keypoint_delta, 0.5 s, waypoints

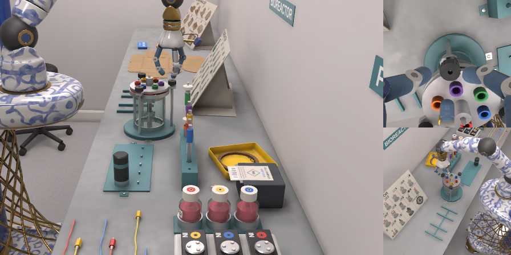R -57 448 1462, 0 100 0, -67 -1 -74, 42, tips 0 -29 146, 25 14 146, -26 15 147. Base. Camera 668, 1 41 91, 100 -3 0

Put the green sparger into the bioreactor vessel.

R514393471436499507562500493t500501500i499500500m502499500 B500500500
